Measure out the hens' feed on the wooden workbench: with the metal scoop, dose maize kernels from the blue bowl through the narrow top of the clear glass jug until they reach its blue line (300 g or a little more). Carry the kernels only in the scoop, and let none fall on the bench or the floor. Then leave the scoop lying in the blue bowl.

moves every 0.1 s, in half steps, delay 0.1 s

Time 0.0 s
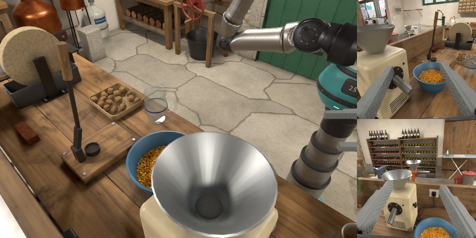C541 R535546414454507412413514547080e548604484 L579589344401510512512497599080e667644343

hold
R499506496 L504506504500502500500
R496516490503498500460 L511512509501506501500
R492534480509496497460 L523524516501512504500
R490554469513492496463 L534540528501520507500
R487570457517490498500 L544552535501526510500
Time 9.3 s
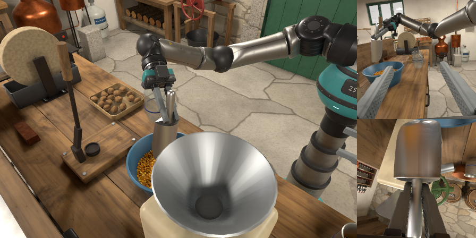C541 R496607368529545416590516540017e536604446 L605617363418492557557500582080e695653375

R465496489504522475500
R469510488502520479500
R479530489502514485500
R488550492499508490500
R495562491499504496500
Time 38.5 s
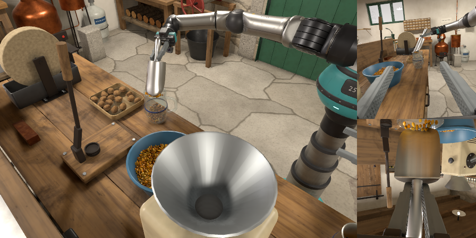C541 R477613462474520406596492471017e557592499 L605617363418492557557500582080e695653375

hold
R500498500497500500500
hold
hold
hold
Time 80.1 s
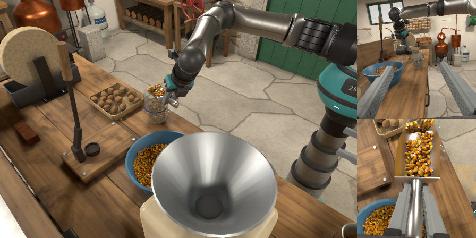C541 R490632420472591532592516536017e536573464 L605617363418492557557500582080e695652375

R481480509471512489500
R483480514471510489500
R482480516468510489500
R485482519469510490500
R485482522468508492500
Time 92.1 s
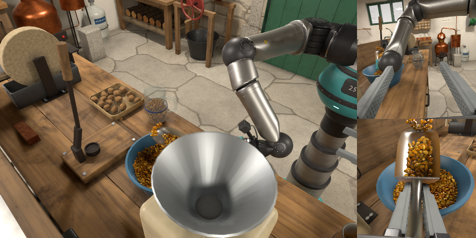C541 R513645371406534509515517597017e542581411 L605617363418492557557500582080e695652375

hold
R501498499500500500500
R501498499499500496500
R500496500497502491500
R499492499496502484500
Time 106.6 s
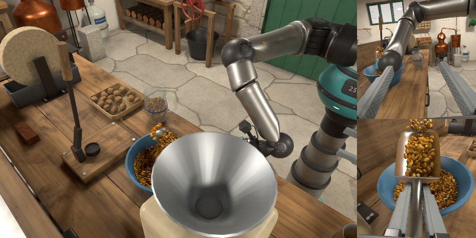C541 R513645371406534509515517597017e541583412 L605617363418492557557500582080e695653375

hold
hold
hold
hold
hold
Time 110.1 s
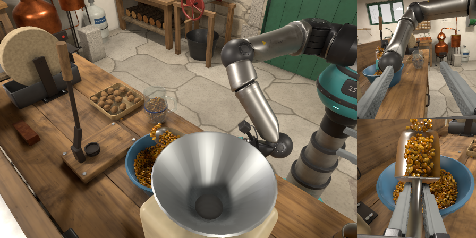C541 R513645371406534509515517597017e541583412 L605617363418492557557500582080e695653375

hold
hold
hold
hold
hold
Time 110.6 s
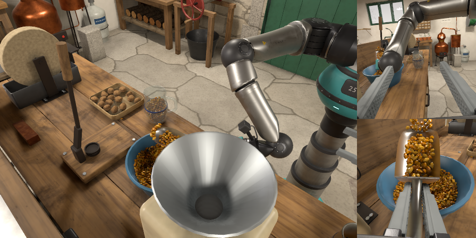C541 R513645371406534509515517597017e541583412 L605617363418492557557500582080e695653375

hold
hold
hold
hold
hold
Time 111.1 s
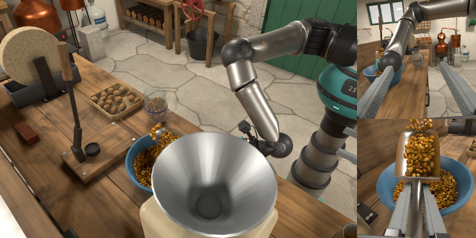C541 R513645371406534509515517597017e541583412 L605617363418492557557500582080e695653375

hold
hold
hold
hold
hold
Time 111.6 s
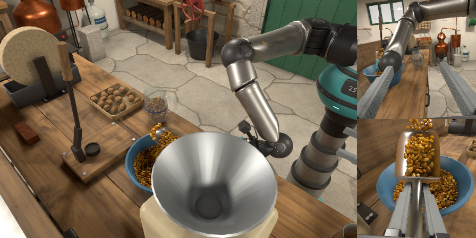C541 R513645371406534509515517597017e541583412 L605617363418492557557500582080e695653375

hold
hold
hold
hold
hold
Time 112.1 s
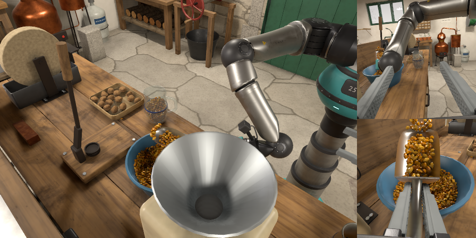C541 R513645371406534509515517597017e541583412 L605617363418492557557500582080e695653375

hold
hold
R500498500499500496500
R501496499497500491500
R501492499495502483500
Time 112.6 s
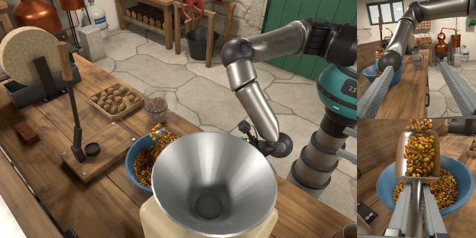C541 R513645371407535509515517597017e541582413 L605617363418492557557500582080e695653375

R499490499494504476500
R496486498493504471500
R494484500490506469500
R491484508490508469500e487474545
R489486524492512474500e490476542
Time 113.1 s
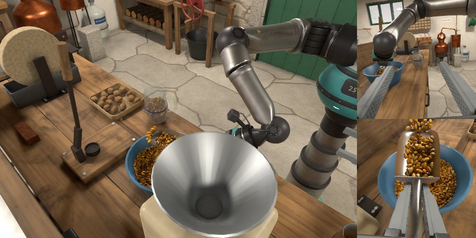C541 R512642371418557509524519595017e537576421 L605617363418492557557500582080e695653375

R487488545495520483500
R485488563496526490500
R482490577499530496500
R479492588501534499500
R477494593501536499500
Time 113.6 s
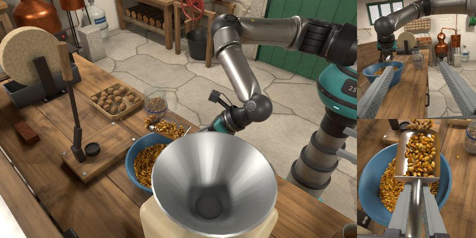C541 R507639387432569524548518586017e534573437 L605617363418492557557500582080e695653375

R475492594501534499500
R474492598500534500500e499496558
R471492598500534500500
R470492585497534497500
R471492568495532494500
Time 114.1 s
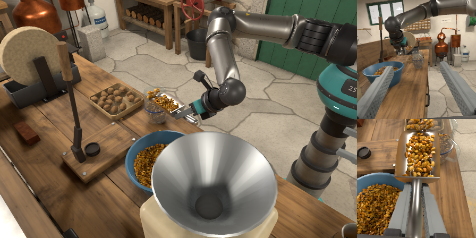C541 R500637413445571544574517565017e534574453 L605617363418492557557500582080e695653375

R473488542488528490500
R474486519482522489500
R476484506478520488500
R476482501475518488500
R477482499472516488500
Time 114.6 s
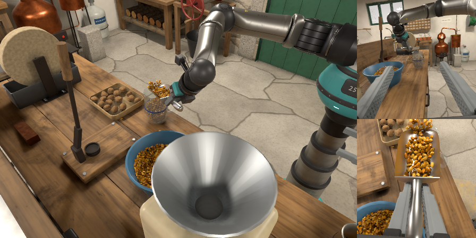C541 R492633421465583543589516542017e535574460 L605617363418492557557500582080e695653375

R480480502472514488500
R481480506472514488500
R481480509471512489500
R483480514469510490500
R484480518469510490500
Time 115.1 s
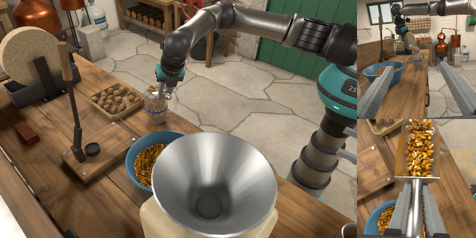C541 R487628422479595524595514527017e536574465 L605617363418492557557500582080e695653375

R484482521469510490500
R484484521469508490500
R487484521471508492500
R489486521472508493500
R491486519472508493500
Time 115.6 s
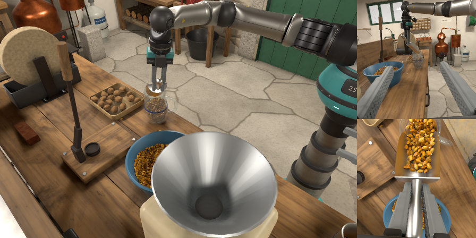C541 R482623428490599493599511513017e540576476 L605617363418492557557500582080e695653375

R491488519473508495500
R491490519475508496500
R492490521476506495500
R492490518479506495500
R492492518480506496500
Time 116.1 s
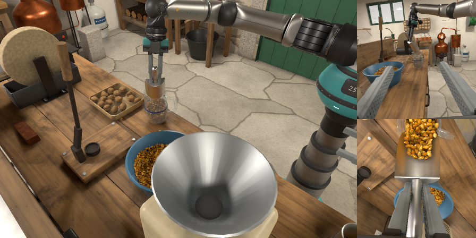C541 R479620433494595471600508504017e542578481 L605617363418492557557500582080e695653375

R494492520479506498500
R494490520479506498500
R494490520480508496500
R495490518480508496500
R495492521479508498500
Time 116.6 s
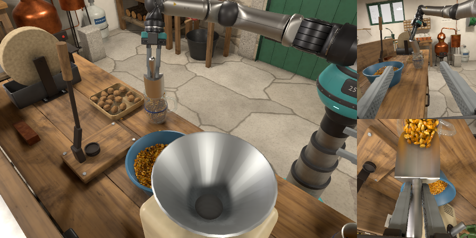C541 R477618438495588452600504497017e545580485 L605617363418492557557500582080e695653375

R495492524477508499500
R495490524477508499500
R498490524477508499500
R499490525476508501500
R499492528476510501500
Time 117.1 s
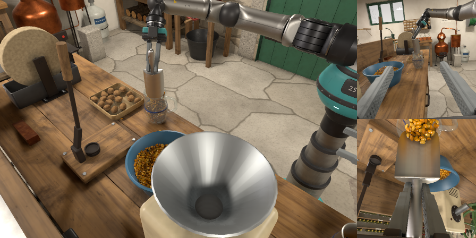C541 R476615444492576435599501489017e548582489 L605617363418492557557500582080e695653375

R498494530475510499500
R499494531473510500500
R502496531472510502500
R503496533469510502500
R503498533469510502500
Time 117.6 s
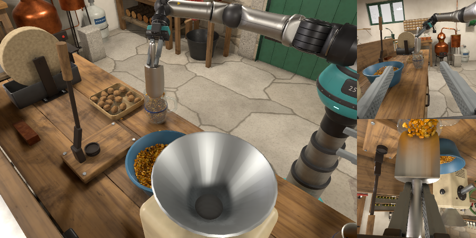C541 R476614452484557419598497479017e553585495 L605617363418492557557500582080e695653375

R504500534470510503500
R506500533470508503500
R506500527473506503500
R504500519481504504500
R502498511489502502500
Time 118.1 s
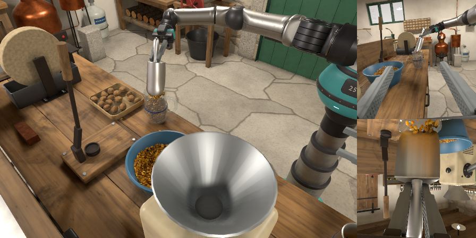C541 R477614462476529408596492472017e557590499 L605617363418492557557500582080e695653375

R501484504
R500474500
R501494499499500499500
R500518497500500500500
R498500489510500499500
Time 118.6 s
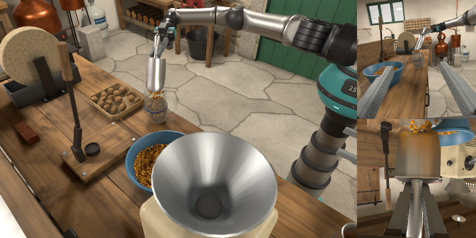C541 R477612463475526407596491472017e557590499 L605617363418492557557500582080e695653375

R496474479521500496500e511498509
R497488476526502495500e508496509
R494512476524502497500
R496502481516500496500
R499476490507500499500
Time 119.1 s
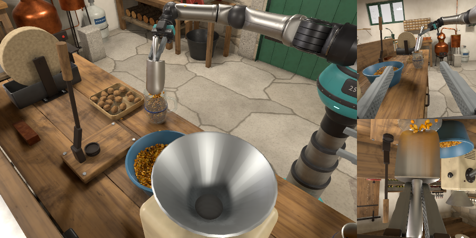C541 R476611457475544413595494470017e558588501 L605618363418492557557500582080e695653375

R502490496
R500516500
R499518501
hold
hold
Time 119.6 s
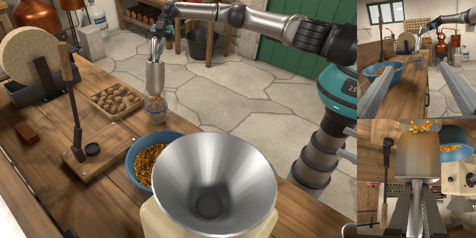C541 R476611456476546415595495470017e558588501 L605617363418492557557500582080e695653375

hold
hold
R501494499
R501488499
R501482501500498500500
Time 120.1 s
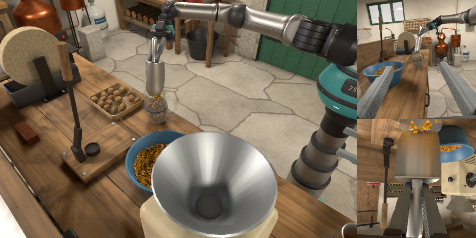C541 R476611456476546415595495470017e558587501 L605617363418492557557500582080e695653375

R500474500
R500468497500498500500
R502466496500498500500
R503468483500496500500
R505476468500494500500
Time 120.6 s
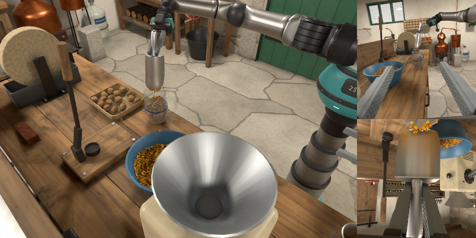C541 R476604456477547415596495471017e557586499 L605617363418492557557500582080e695653375

R508486446500492500500
R511494432500490500500
R511498424500488500500
R511498418500488500500
R513500417501488501500
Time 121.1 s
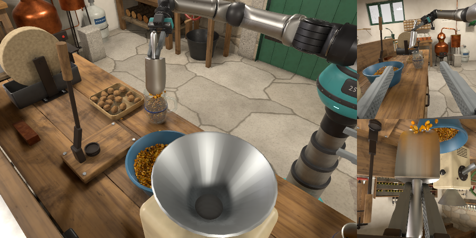C541 R479600440484547413598495480017e555585498 L605617363418492557557500582080e695653375

R514502418501488501500
R513500417500488500500
R513500417501488499500
R513500417503488500500
R513500417501488501500
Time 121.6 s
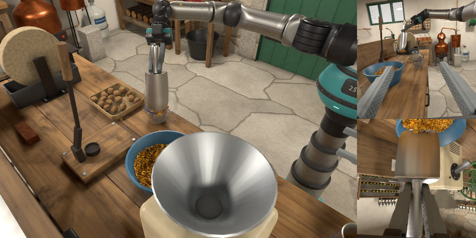C541 R483601415496548413600495493017e548583490 L605617363418492557557500582080e695653375

R513502417500488500500
R514502418500488500500
R514502418501488501500e473486454
R511504421504488502500e474482448
R511508427507486502500
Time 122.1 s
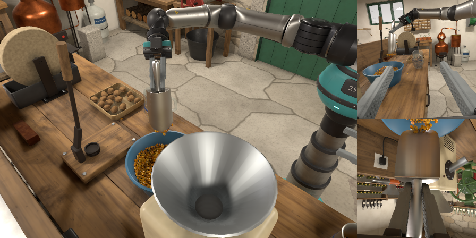C541 R487602394505549413600495503017e542581481 L605617363418492557557500582080e695652375

R511518438513486505500
R510532452520486506500
R511540459525484509500
R511542465528482512500
R511542471529482514500
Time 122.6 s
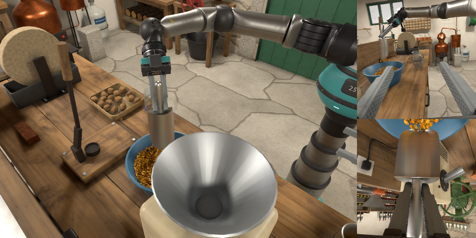C541 R490609378515562423598498517017e536577465 L605617363418492557557500582080e695653375

R512536475526484516500
R513532479526484519500
R515528481526484522500
R516526482526484522500
R515526484526484522500
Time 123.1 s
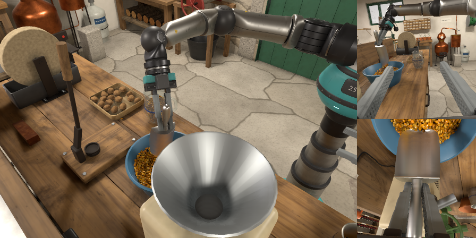C541 R494619371513582445594508534017e534573453 L605617363418492557557500582080e695653375

R515530486526482522500
R515532489523482522500
R516532491523484522500
R516536493526484522500
R516538493526484522500
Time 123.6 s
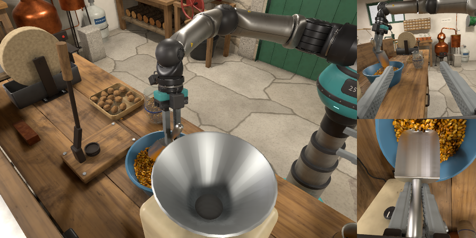C541 R499629367499595469582518554017e534570444 L605617363418492557557500582080e695653375

R513540496526482522500e504488469
R513542499525482524500
R514542500525484524500
R511544503526484522500
R510546505523484522500
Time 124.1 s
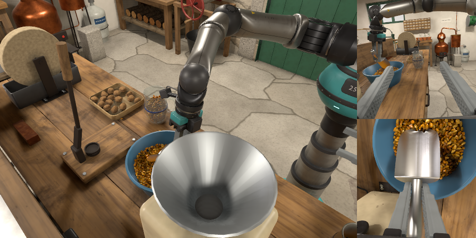C541 R502640367483598489569520570017e535568437 L605617363418492557557500582080e695652375

R508546506522486521500
R504542507519488518500
R503540506515490516500
R500538506511494515500e499524484
R498534504508496512500
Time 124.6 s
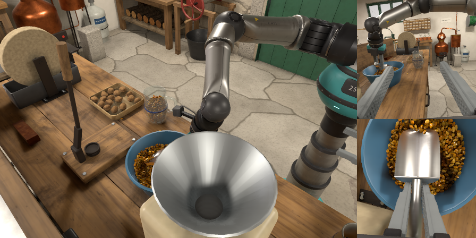C541 R504653369464593505555517582017e536572428 L605617363418492557557500582080e695652375

R497528503505498509500
R499524501504498507500
R500518503503498506500
R500510503e499510501
R499504501e498508504
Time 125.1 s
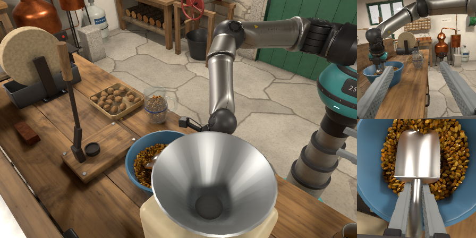C541 R504660369457590508551517584017e536576426 L605617363418492557557500582080e695653375

Re499508501
hold
hold
hold
hold
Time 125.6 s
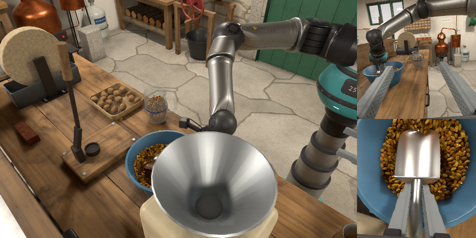C541 R504660369457590508552517584017e536577427 L605617363418492557557500582080e695653375

hold
hold
R499500501501500501500
hold
R500500500
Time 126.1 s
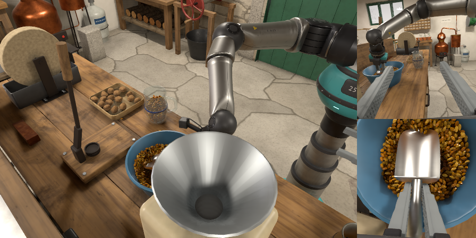C541 R504660370457590508551517584017e536577427 L605617363418492557557500582080e695653375

hold
hold
hold
hold
hold
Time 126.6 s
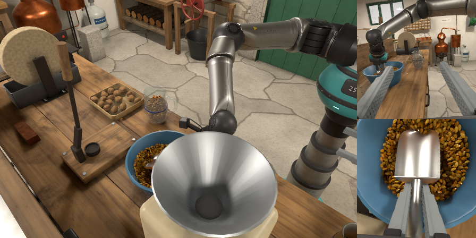C541 R504660370457590508551517584017e536577427 L605617363418492557557500582080e695653375

hold
hold
hold
hold
hold
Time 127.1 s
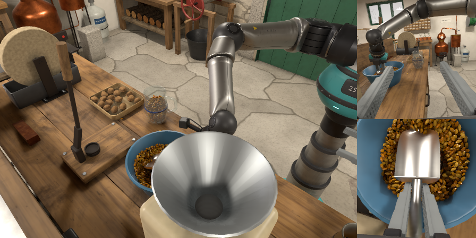C541 R504660370457590508551517584017e536577427 L605617363418492557557500582080e695653375

hold
hold
hold
hold
hold
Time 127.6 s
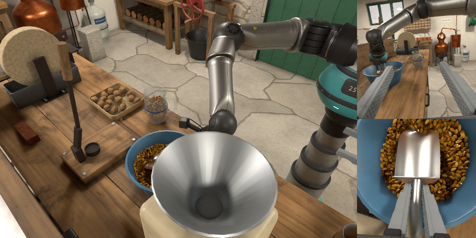C541 R504660370457590508551517584017e536577427 L605617363418492557557500582080e695653375

hold
hold
hold
hold
hold
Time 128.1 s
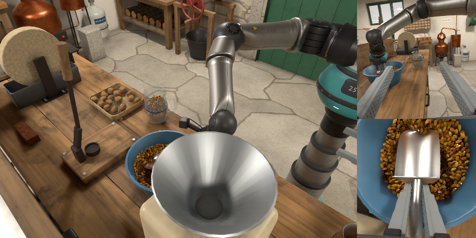C541 R504660370457590508551517584017e536577427 L605617363418492557557500582080e695653375

hold
hold
hold
hold
hold
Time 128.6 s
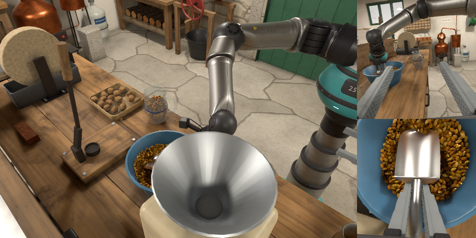C541 R504660370457590508551517584017e536577427 L605617363418492557557500582080e695653375

hold
hold
hold
hold
hold
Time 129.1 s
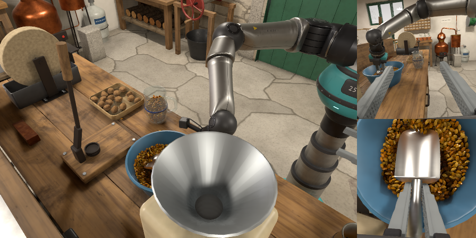C541 R504660370457590508551517584017e536577427 L605617363418492557557500582080e695653375

hold
hold
hold
hold
hold
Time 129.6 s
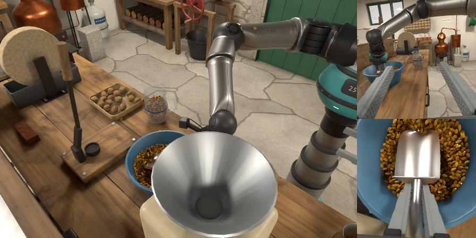C541 R504660370457590508551517584017e536577427 L605617363418492557557500582080e695653375

hold
hold
hold
hold
hold
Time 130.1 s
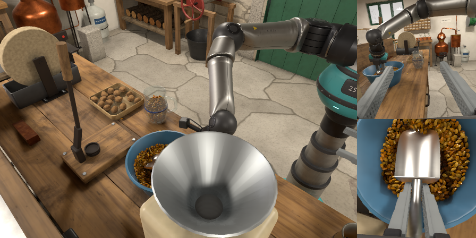C541 R504660370457590508551517584017e536577427 L605617363418492557557500582080e695653375

hold
hold
hold
hold
hold
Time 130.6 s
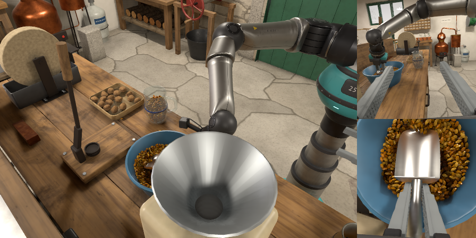C541 R504660370457590508551517584017e536577427 L605617363418492557557500582080e695653375

hold
hold
hold
hold
hold
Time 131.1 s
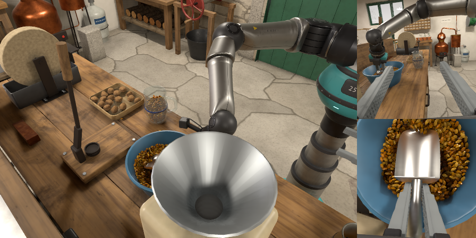C541 R504660370457590508551517584017e536577427 L605617363418492557557500582080e695653375

hold
hold
hold
hold
hold
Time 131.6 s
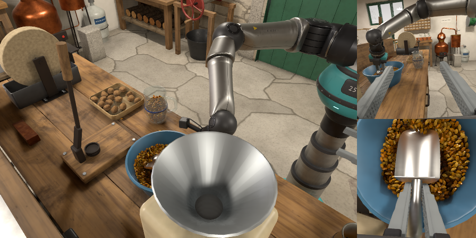C541 R504660370457590508551517584017e536577427 L605617363418492557557500582080e695653375

hold
hold
hold
hold
hold
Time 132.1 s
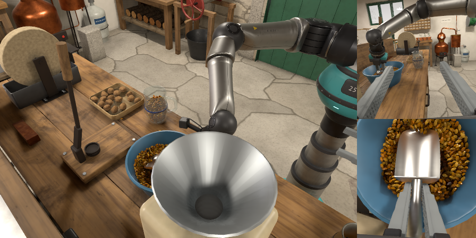C541 R504660370457590508551517584017e536577427 L605617363418492557557500582080e695653375

hold
hold
hold
hold
hold
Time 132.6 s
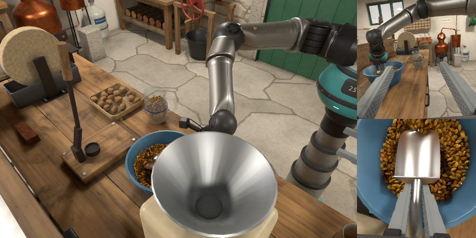C541 R504660370457590508551517584017e536577427 L605617363418492557557500582080e695653375

hold
hold
hold
hold
hold
